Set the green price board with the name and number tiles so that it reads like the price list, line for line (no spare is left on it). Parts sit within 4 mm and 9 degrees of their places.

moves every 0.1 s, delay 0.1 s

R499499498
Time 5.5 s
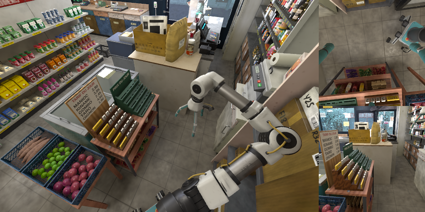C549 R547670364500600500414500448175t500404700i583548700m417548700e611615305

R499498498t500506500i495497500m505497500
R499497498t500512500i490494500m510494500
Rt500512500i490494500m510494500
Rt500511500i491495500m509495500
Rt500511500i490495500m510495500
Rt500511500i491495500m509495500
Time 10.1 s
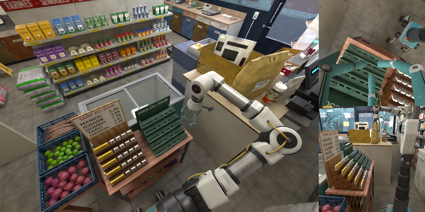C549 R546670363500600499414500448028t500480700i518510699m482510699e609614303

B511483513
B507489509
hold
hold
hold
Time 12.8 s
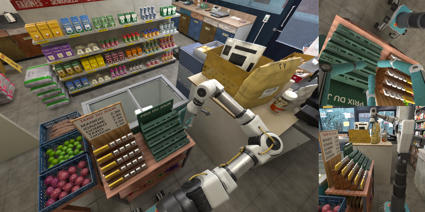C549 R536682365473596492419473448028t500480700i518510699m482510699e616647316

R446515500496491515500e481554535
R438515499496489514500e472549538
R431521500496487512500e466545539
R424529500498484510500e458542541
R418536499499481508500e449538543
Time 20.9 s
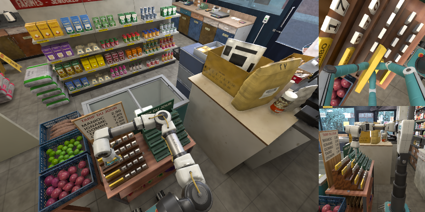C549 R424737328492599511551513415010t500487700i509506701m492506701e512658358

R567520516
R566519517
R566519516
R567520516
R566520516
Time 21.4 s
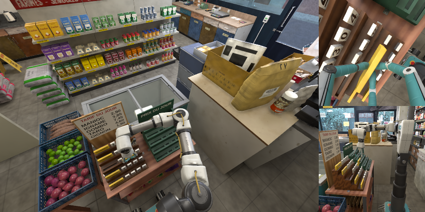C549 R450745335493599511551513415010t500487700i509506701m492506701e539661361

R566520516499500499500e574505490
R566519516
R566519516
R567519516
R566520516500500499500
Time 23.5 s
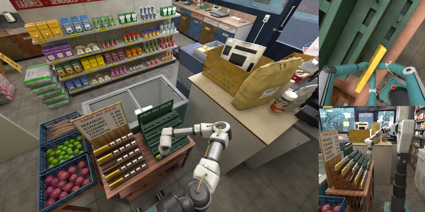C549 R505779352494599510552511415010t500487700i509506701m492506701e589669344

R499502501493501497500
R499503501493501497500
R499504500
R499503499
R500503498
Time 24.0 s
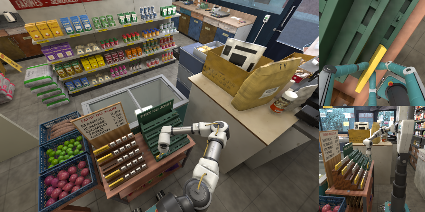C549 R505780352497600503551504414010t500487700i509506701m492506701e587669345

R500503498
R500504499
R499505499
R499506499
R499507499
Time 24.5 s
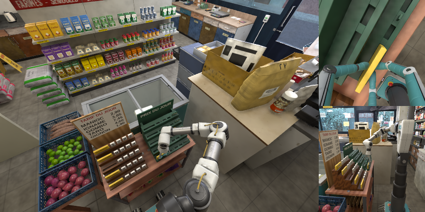C549 R505783352497600503551504414010t500487700i509506701m492506701e586670346

R500507499
R500505498
hold
hold
hold
Rt500501500i499499499m500499499
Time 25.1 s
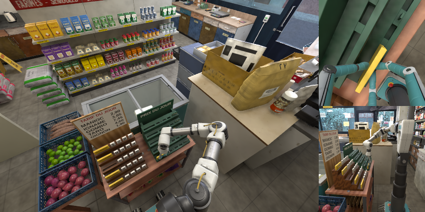C549 R505785352497600503551504414010t500487700i509506701m492506701e586671346

Rt500500501i500500501m500500501
Rt500499500i501500500m499500500
Rt500499499i501500500m499500500
Rt500499499i502501499m498501499
Rt500498500m497501500
Rt500493499i508504499m492504499
R499497499t500493499i507503499m493503499
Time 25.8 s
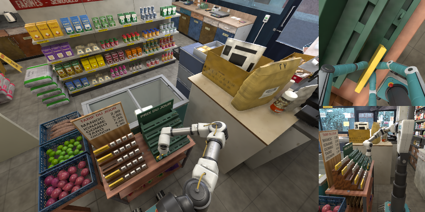C549 R505785352497600503551504414018t500483700i512509701m488509701e586671346

R499489499t500497500
R498478498t500501500i501500499m498500499
R493466494i500499500m500499500
R484458489501500500500t500501500m500499500
R468459483e484491511
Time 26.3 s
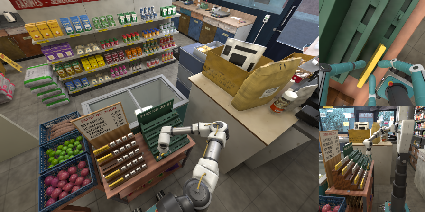C549 R504780352497600503551504414029t500479699i518511699m482511699e587670345

R454466478502500500500e466494520
R442474477503500501500e452498525
R436480477503500501500e443498527
R433483478503500501500
R432484479503500501500
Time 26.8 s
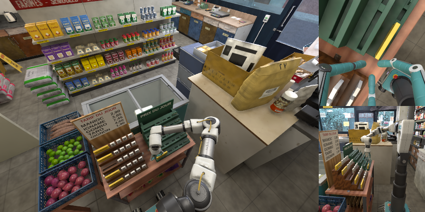C549 R487767345496600506551507414029t500479700i518510700m482510700e573668353

R432485481503500502500
R432487482503500502500
R437496483503500502500
R444506483
R460519486502500501500e458512501
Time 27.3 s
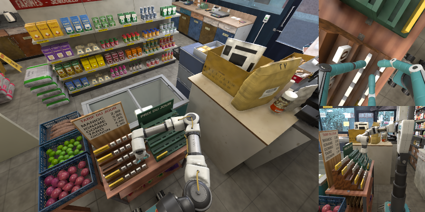C549 R459762338494599510551511414029t500479700i518510700m482510700e541670360

R475528490
R488530494
R496527497
R499518498
hold
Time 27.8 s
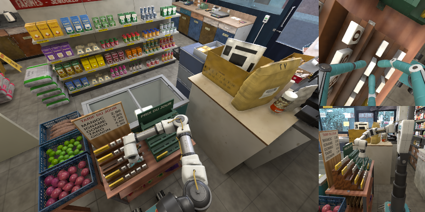C549 R451773335494599511550512415029t500479700i518510700m482510700e533675360

hold
hold
hold
hold
Rt500510500i490494500m510494500
hold
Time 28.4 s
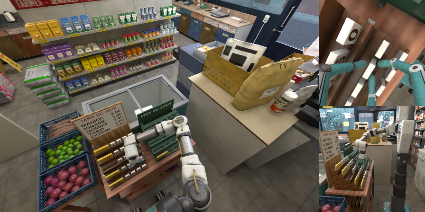C549 R451774335493599511550513415029t500479700i518510700m482510700e533676360

hold
Rt500507499i493495499m507495499
Rt500510498i490493497m511493497
Rt500513496i487491495m513491495
Rt500515495i485489494m515489494
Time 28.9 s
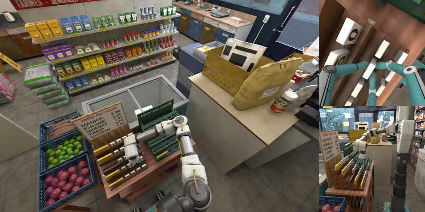C549 R451774335493599511550513415012t500486701i510507701m491507701e533676360

Rt500517494i486488493m514488493
Rt500519493i487487493m513487493
hold
hold
R499492499
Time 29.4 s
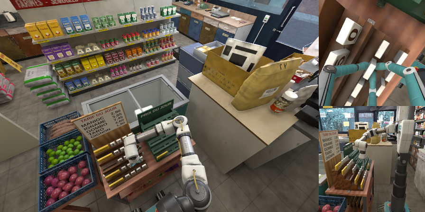C549 R451774335494599511550513415009t500487700i508506700m493506700e533676360

R500483498
R501469497
R504457494
R510447489
R518442485e519468503
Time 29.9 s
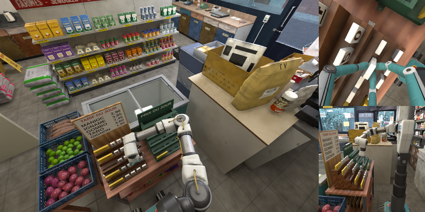C549 R451765334493599511550513415009t500487700i508506700m493506700e535672360

R526441491
R535446501499500499500
R545465511
R555486518
R561504521
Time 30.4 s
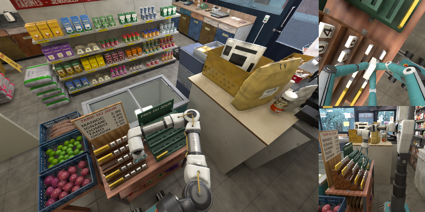C549 R464745334493599510551512415009t500487700i508506700m493506700e547661361

R564513522499500499500
R564517522e576503473
R564518522499500499500e575501468
R564519522
R564519522499500499500
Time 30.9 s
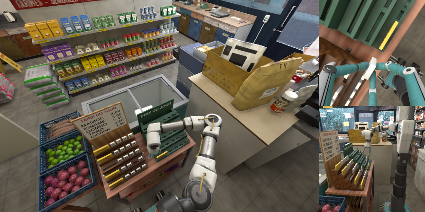C549 R491752344494599509551511414009t500487700i508506700m493506700e581661350

R565519523
R564520523
R563522523500500499500
R559526522
R546531525500500499500
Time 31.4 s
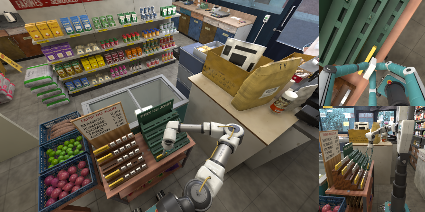C549 R513760353494600508551510414009t500487700i508506700m493506700e600663336

R530535527
R516537524
R507537517
R502532509
R500525503
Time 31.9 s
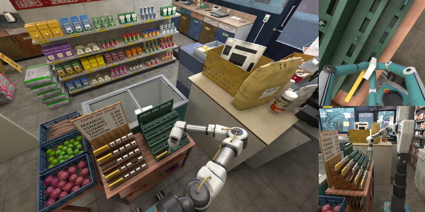C549 R523774362495600507551509414009t500487700i508506700m493506700e604665331

R499515500
hold
R500502499
hold
hold
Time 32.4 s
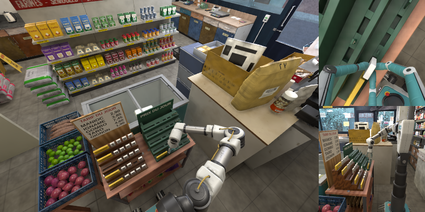C549 R523779363495600508551509414009t500487700i508506700m493506700e602666333

hold
R499502499e498498502
R499505499499500500500
R499506499
R499505499
R499504499
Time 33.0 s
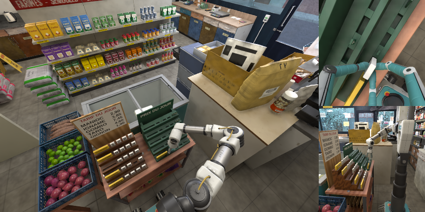C549 R523781363495600507551508414009t500487700i508506700m493506700e601666334

R500504499
R500505499
R500506499
R500507498
R499507498
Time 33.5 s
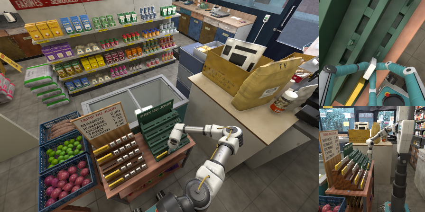C549 R523783363495600507551508414009t500487700i508506700m493506700e600666335

R499505498
hold
hold
hold
Rt500502499i500498499m500498499
Rt500501500i500499500m500499500
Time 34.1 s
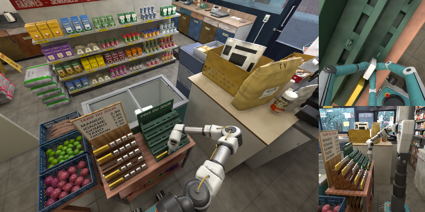C549 R523785363495600507551508414009t500487700i508506700m493506700e600667336

Rt500500499i499500500m501500500
Rt500500499i501500500m499500500
Rt500499500i501500500m499500500
Rt500498501i502501500m498501500
Rt500495500i506503499m494503499
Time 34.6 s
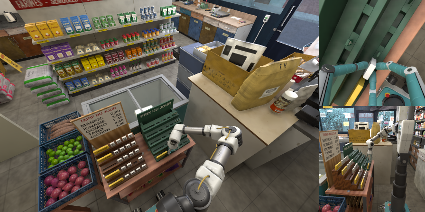C549 R523785363495600507551508414014t500485700i509508701m491508701e600667335

R500497499t500493499i509503499m491503499
R500489499t500496499i507502499m493502499
R498479498t500500499i503500500
R493466494t500502500
R484458489t500501500m500499500
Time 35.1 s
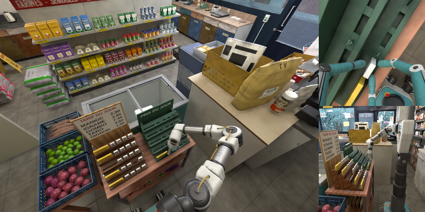C549 R523782363495600507551508414029t500479699i518510700m482511699e601666334

R470460482501500500500
R455467476
R444475474501500500500e468499528
R438481476501500500500e458500534
R435484477
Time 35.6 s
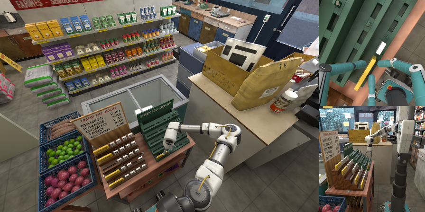C549 R511769357495600508551509414028t500479699i518510700m482510699e596665339

R434486477501500501500
R433486477502500501500
R433486477
R433487478e437503526
R434490480501500501500e436500522
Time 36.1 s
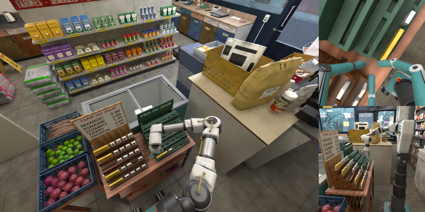C549 R486764349494599510551511415028t500479699i518510700m482510699e573666353

R438498482
R446508483501500501500
R462520486
R477528490
R490530494
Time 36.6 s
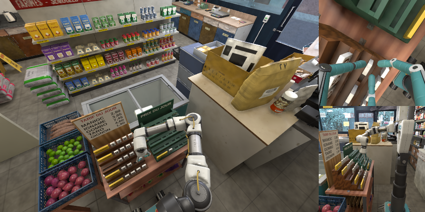C549 R463765342494599511551512415028t500479699i518510700m482510699e549669360

R496526496
R499517498
hold
hold
hold
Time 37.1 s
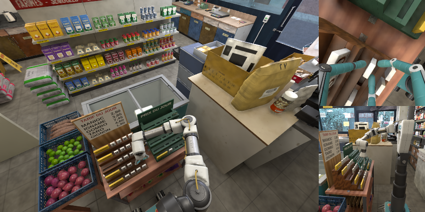C549 R461774341493599511550513415028t500479699i518510700m482510699e546674359

hold
Rt500510500i490494500m509495500
hold
Rm508495500
Rt500507499i492495498m508495499
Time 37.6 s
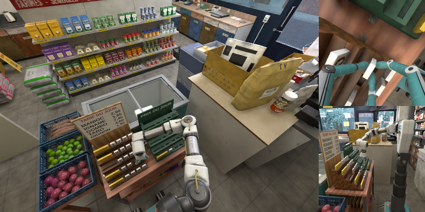C549 R461774341493599511551513415015t500485700i512507701m488507700e546675359

Rt500510498i488493497m511493498
Rt500513497i487491496m512492498
Rt500515495i487489495m513490496
Rt500517494i487488494m513488494
Rt500518493i489487493m510488494
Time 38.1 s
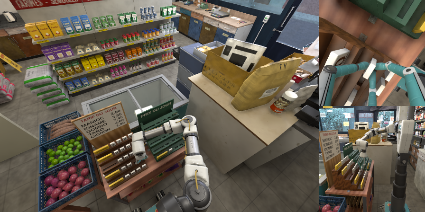C549 R461774341493599511551513415010t500487701i507506701m492507702e546674359

hold
hold
hold
R499491498
R500482499
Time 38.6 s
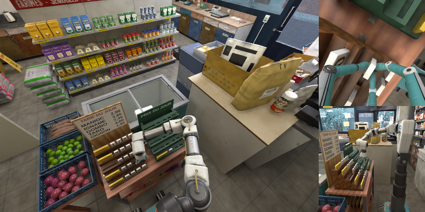C549 R461774341493599511551513415009t500487700i507506700m492506701e546675359

R503466500
R510455501e520474501
R527455506
R545463511
R560479517499500499500
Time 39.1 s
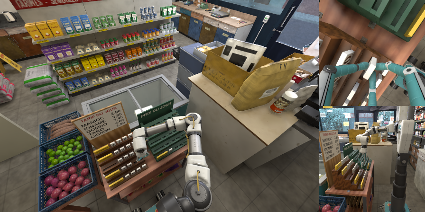C549 R468760343493599511551513415009t500487700i507506700m492506701e556666359

R567492521
R570502524
R571506525499500499500
R571508526
R570508526499500499500
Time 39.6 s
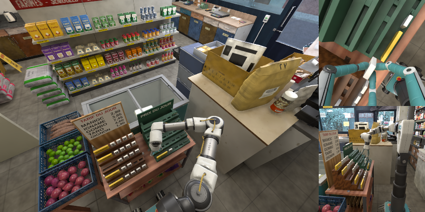C549 R492759352493599510551512415009t500487700i507506700m492506701e579664351

R571509526499500498500
R571509526
R571509525
R570510525499500499500
R564515525
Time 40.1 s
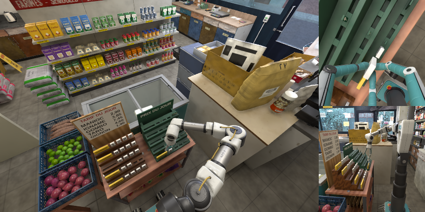C549 R519763363495600508551510414009t500487700i507506700m492506701e602663334

R555521525
R540529520
R525533515
R513532508
R505526503
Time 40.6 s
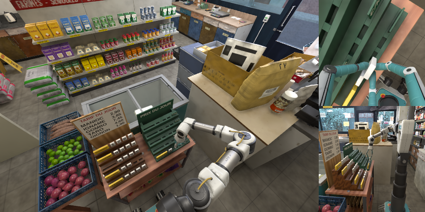C549 R537775372495600507551508414009t500487700i507506700m492506701e609664325

R501517500
hold
hold
hold
hold
